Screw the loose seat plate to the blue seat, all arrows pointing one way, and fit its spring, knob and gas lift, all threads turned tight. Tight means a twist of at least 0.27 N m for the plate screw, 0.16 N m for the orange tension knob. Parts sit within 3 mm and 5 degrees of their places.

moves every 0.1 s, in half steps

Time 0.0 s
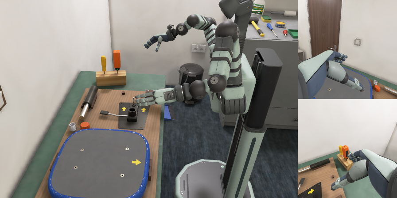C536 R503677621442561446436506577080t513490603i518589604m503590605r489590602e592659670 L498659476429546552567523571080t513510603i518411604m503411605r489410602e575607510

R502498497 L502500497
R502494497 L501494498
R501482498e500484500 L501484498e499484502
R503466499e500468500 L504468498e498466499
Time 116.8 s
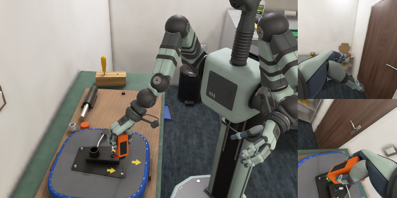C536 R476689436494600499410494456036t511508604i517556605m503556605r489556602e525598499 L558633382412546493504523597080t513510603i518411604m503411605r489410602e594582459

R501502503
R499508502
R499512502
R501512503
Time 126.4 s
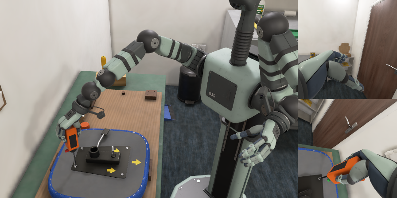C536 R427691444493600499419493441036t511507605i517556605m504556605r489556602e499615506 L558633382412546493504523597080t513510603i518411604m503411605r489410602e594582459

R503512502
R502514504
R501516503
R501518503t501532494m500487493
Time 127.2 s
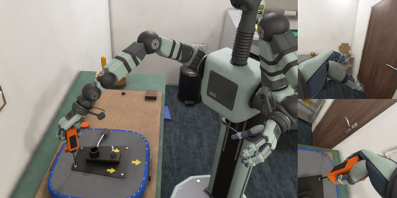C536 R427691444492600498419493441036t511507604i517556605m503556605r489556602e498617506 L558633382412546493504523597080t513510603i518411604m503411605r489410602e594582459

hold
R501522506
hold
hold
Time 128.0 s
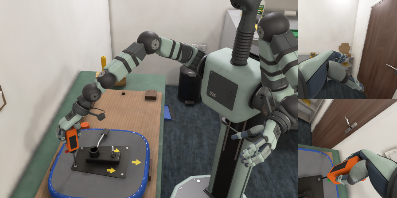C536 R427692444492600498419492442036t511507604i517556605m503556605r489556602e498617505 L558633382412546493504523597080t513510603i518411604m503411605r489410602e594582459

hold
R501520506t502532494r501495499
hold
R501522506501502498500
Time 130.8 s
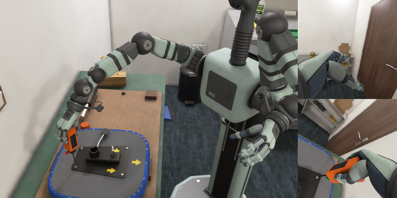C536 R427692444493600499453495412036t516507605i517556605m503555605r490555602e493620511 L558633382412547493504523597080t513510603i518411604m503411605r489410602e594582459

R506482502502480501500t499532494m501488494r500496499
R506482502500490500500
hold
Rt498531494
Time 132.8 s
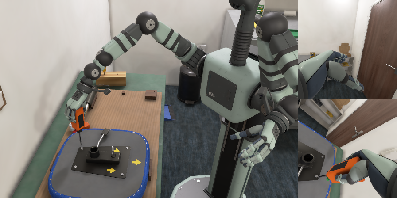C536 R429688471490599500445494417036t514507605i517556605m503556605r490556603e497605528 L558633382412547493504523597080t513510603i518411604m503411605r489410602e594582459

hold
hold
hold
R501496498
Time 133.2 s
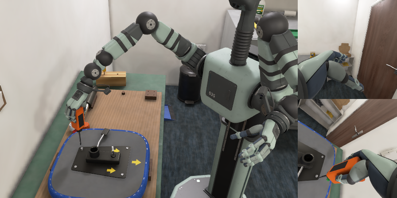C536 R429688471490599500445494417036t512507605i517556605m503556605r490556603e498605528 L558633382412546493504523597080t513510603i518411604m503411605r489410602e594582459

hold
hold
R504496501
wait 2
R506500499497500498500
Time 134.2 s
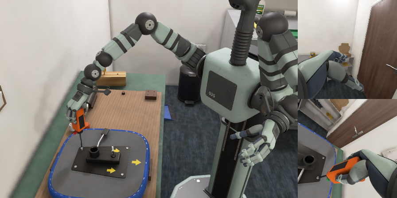C536 R429689470492600497444493417036t512507605i517556605m503556605r490556603e497606529 L558633382412546493504523597080t513510603i518411604m503411605r489410602e594582459

hold
hold
hold
R502500501
R502508501
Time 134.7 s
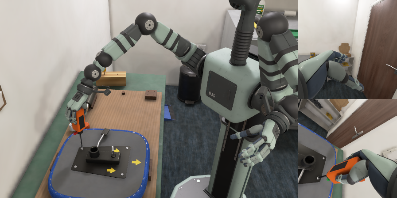C536 R429690470492600497444493417036t512507605i517556605m503556605r490556603e496606529 L558633382412546493504523597080t513510603i518411604m503411605r489410602e594582459

R502512501
R502512501
R503514502
R503514502
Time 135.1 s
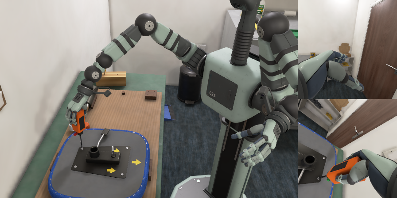C536 R430691470491600496445492417036t512507604i517556605m503556605r490556603e496607528 L558633382412546493504523597080t513510603i518411604m503411605r489410602e594582459

R502516501
R501518503
R499518504
hold
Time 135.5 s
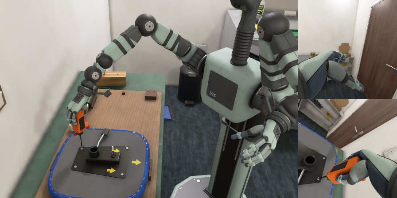C536 R430691470491600496445492417036t511507604i517556605m503556605r490556603e495607528 L558633382412546493504523597080t513510603i518411604m503411605r489410602e594582459

R501518506
R501518506500502500500
R501518506
hold
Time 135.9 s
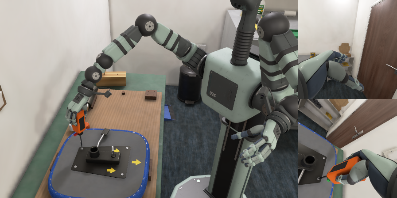C536 R430691470491600496444492417036t511507604i517556605m503556605r490556603e496607528 L558633382412546493504523597080t513510603i518411604m503411605r489410602e594582459

Rt500532494m501488495
R501518506
hold
R501518506
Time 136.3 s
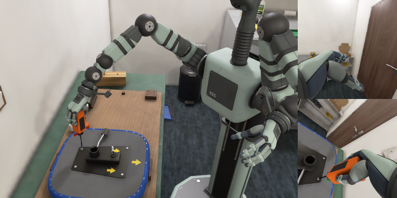C536 R430691470491600496444492417036t511507604i517556605m503556605r490556603e496607528 L558633382412546493504523597080t513510603i518411604m503411605r489410602e594582459

hold
R499518504
hold
R501518506
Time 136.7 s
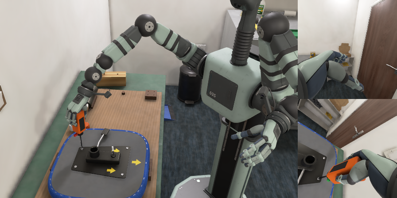C536 R430692470491600496444492417036t511507604i518556605m503556605r490556603e495608528 L558633382412546493504523597080t513510603i518411604m503411605r489410602e594582459

Rt501532494r500493498
R501518506501502498500
hold
hold
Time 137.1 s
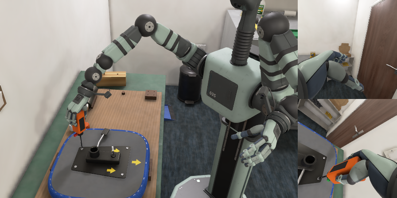C536 R430692470491600497444492418036t512507604i517556605m503556605r490556603e495608528 L558633382412546493504523597080t513510603i518411604m503411605r489410602e594582459

hold
R501518506
hold
R501520506
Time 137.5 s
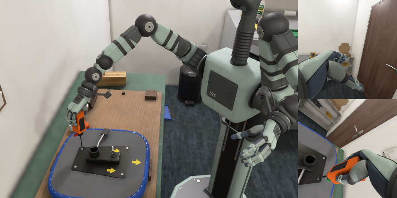C536 R430692470491600497444492418036t512507604i517556605m503556605r490556603e495608528 L558633382412546493504523597080t513510603i518411604m503411605r489410602e594582459

hold
hold
R501518506
R501518506498502499500
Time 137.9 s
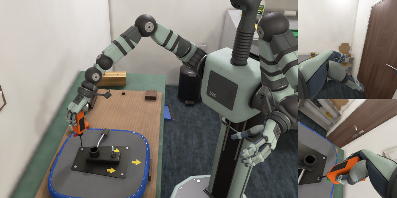C536 R430692470491600497443492418036t512507604i517556605m503556605r490556603e495608528 L558633382412546493504523597080t513510603i518411604m503411605r489410602e594582459

hold
R501518506
Rt502532494
hold
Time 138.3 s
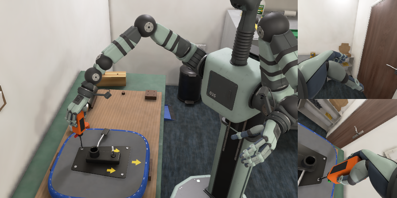C536 R430692469492600495444492417036t506508604i518555605m504557605r490560603e495608528 L558633382412546493504523597080t513510603i518411604m503411605r489410602e594582459

R501520510t508531495r500491497
R501498503500500500500t512531495i499482493
Rt513531495
hold
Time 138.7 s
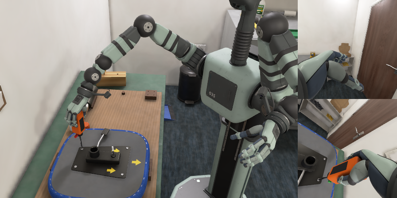C536 R430692469492600495446491417036t507507604i518554605m504557605r490560603e495608528 L558633382412547493504523597080t513510603i518411604m503411605r489410602e594582459

Rt513532494r500491497
hold
R502498501500500500500t514532494
R503496502502484501500
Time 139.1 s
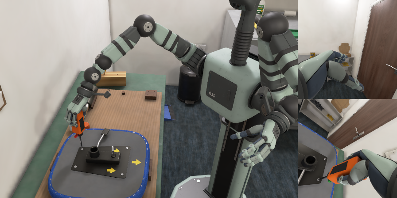C536 R430692469492600495447492415036t508507604i519555605m504557605r490560603e495608528 L558633382412546493504523597080t513510603i518411604m503411605r489410602e594582459

R503494502503468502500t515533494
R503494502503456502500
R504492501503450502500
R506490502503452502500t505532494i498480492r500495499
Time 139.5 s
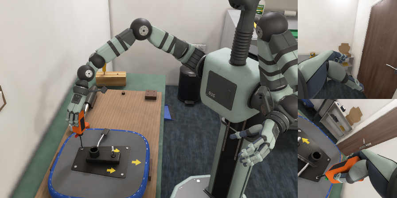C536 R429692470492600496478494403035t520507605i518556606m504555605r490554601e492612530 L558633383412547493504523597080t513510603i518411604m503411605r489410602e594582459

R504488501502460501500t500532494
R504484501502472501500t497532494
R504482501502482501500
R504484501t494531494
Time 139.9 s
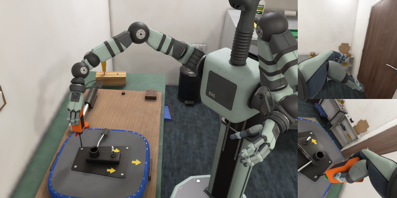C536 R430689470492600495497495400035t520508605i515556605m503555605r490553601e489617531 L558633382412547493504523597080t513510603i518411604m503411605r489410602e594582459

hold
hold
Rt494531493i502479492r500497499
R504492501
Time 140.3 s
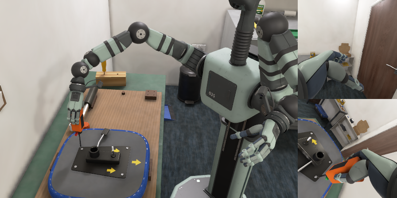C536 R430689470492600495496495400035t516507605i516556605m503555605r489554601e489617531 L558633382412546493504523597080t513510603i518411604m503411605r489410602e594582459

R506478506500502500500
R506464516500508500500
R508468539500518500500
R513484561500528500500t496532494r501497499
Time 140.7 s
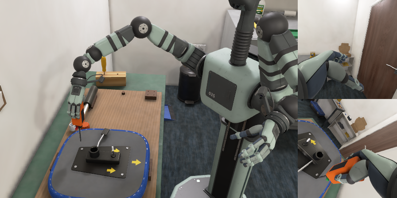C536 R430684475492600496488495401036t515507605i517556605m503555605r489555602e492612534 L558633382412547493504523597080t513510603i518411604m503411605r489410602e594582459

R514494574500534500500
R513498578500538500500
R512498577500538500500
R512498577500538500500
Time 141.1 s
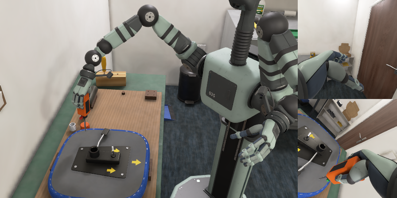C536 R432684490491600498465495407036t513507605i518556605m504555605r490556602e499602542 L558633383412546493504523597080t513510603i518411604m503411605r489410602e594582459

R513496578500538500500
R513498578500538500500
R514498576500536500500
R513498578500536500500
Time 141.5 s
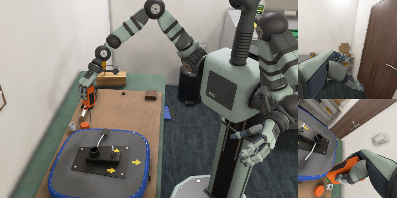C536 R434684508491600500438494422036t513507605i518556605m504556605r490556602e505596549 L558633383412546493504523597080t513510603i518411604m503411605r489410602e594582459

R513496578500538500500
R512496577500538500500t497532493i499480492
R513496575500538500500
R513498578500538500500e522484495
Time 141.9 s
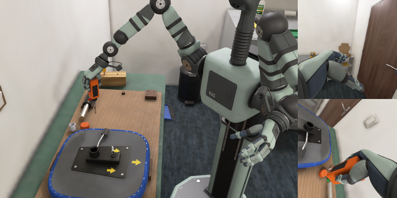C536 R436684525491600503419494442036t512507605i517556605m503556605r490556602e511593554 L558633383412546493504523597080t513510603i518411604m503411605r489410602e594582459

R513498578500536500500e519482474
R513496575502536501500e514484461
R513496575502538501500e509488458
R513496578500538500500e504494457
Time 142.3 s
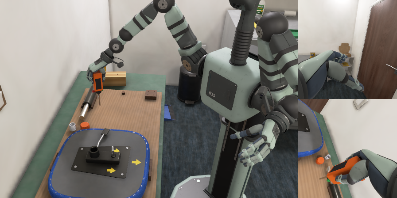C536 R438684541492600505406494466036t512507605i516556605m503556605r490556602e515589548 L558633382412547493504523597080t513510603i518411604m503411605r489410602e594582459

R513498578500538500500e497500457
R513496578500538500500e493504457
R513496578500536500500e489506466
R513496578500536500500
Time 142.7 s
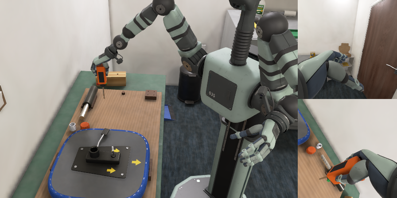C536 R439684556493600507401494490036t512507605i516556605m503556605r490556602e514589540 L558633383412547493504523597080t513510603i518411604m503411605r489410602e594582459

R512498577500538500500
R512498580500538500500
R512496580501538498500
R513496578501538498500
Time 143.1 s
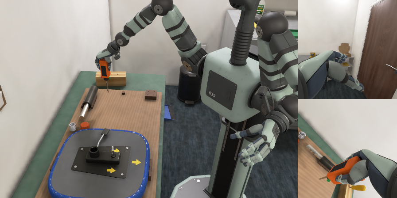C536 R441684575496600508402494520036t512507605i516556605m503556605r490556602e513590542 L558633383412546493504523597080t513510603i518411604m503411605r489410602e594582459

R512498577502538501500r500497500
R512498577502538501500
R513496578500538500500
R513496578500538500500r500495499
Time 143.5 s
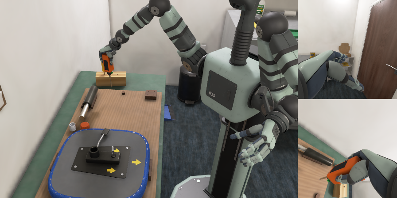C536 R443685591498600509412494547036t512507605i516556605m503556605r490556602e510592544 L558633382412547493504523597080t513510603i518411604m503411605r489410602e594582459

R513496578500538500500
R512496577500536500500
R513496578500536500500
R514498576502538501500
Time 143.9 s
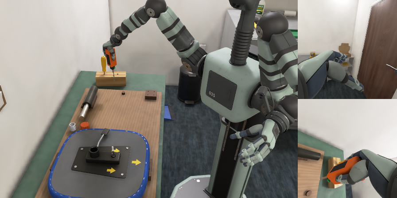C536 R445685608500600509427494569036t512507605i516556605m503556605r489556602e507595549 L558633383412546493504523597080t513510603i518411604m503411605r489410602e594582459

R513496578502538501500
R512496577500538500500
R512496577500538500500
R513496578500538500500
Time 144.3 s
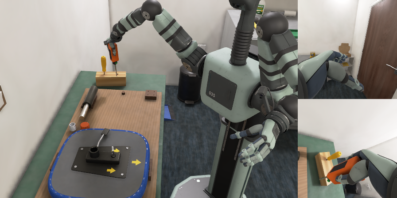C536 R446685623503600509447494584036t512507605i516556605m503556605r489556602e502600555 L558633383412547493504523597080t513510603i518411604m503411605r489410602e594582459

R513496578500536500500
R513498575502536501500
R512498565502532501500
R511500553500526500500
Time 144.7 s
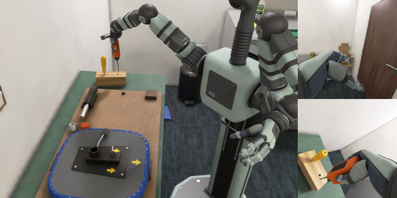C536 R448685640505600508472493596036t512507605i516556605m503556605r489556602e498608563 L558633383412547493504523597080t513510603i518411604m503411605r489410602e594582458

R508510532500516500500
R506518513500508500500
R503512502
hold
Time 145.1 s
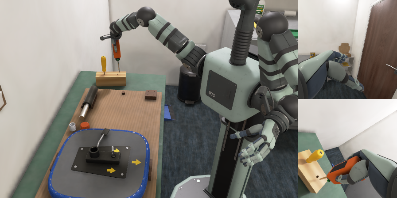C536 R448689643505600508478493597036t512507605i516556605m503556605r489556602e496612566 L558633383412547493504523597080t513510603i518411604m503411605r489410602e594582458

hold
hold
R503496499
R503500502502500508500
R503504502503500514500
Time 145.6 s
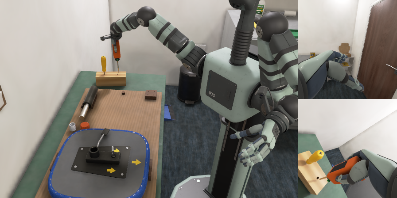C536 R448689643503600508478492597036t512507605i516556605m503556605r489556602e497612566 L558633383412547493504523597080t513510603i518411604m503411605r489410602e594582458

R504504501501500510500
R504504501499500504500
R503506499
R504508498
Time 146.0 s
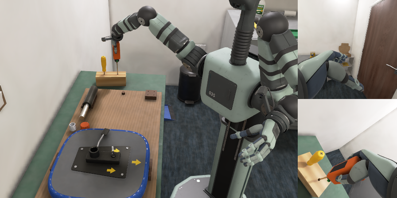C536 R448691644498600509478491597036t512507605i516556605m503556605r489556602e497611567 L558633383412546493504523597080t513510603i518411604m503411605r489410602e594582458

R504508498
R504508498
hold
hold
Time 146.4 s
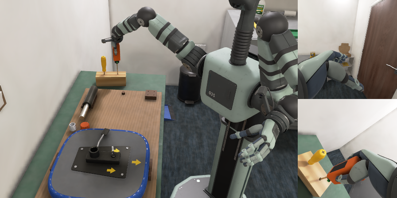C536 R448693643499600509478491597036t512507605i516556605m503556605r489556602e497612568 L558633383412547493504523597080t513510603i518411604m503411605r489410602e594582458

R504494501
hold
R503498499
R503510499
R503524499
R503538499
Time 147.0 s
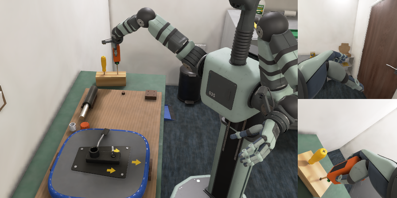C536 R448696644499600509478491597036t512507605i516556605m503556605r489556602e496614568 L558633383412546493504523597080t513510603i518411604m503411605r489410602e594582458

R503544499
R503540499
R504532498
R504520498501500503500
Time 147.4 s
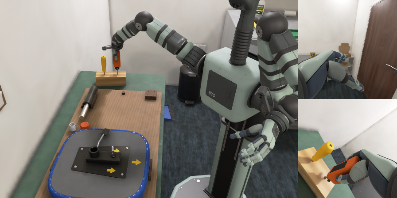C536 R448705644499600509478491597036t512507605i516556605m503556605r489556602e494619570 L558633383412547493504523597080t513510603i518411604m503411605r489410602e594582458

R504510498
R503502499
hold
hold
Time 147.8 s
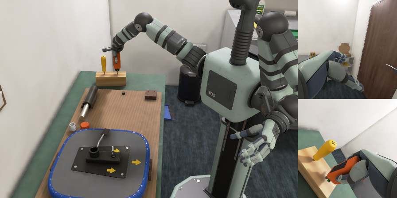C536 R448707644498600509478491597036t511507605i516556605m503556605r489556602e494620571 L558633383412546493504523597080t513510603i518411604m503411605r489410602e594582458

hold
R503496499t500517499i501489497m500494498r500498500
Rt501500500i500499500m500499500r500499500
Rt500499500i500501500m500501500r500501500
hold
Rt499500500i500501500m500501500r500501500
Rt499500500r500501500
Rt500496499i499505499m500505499r500505500
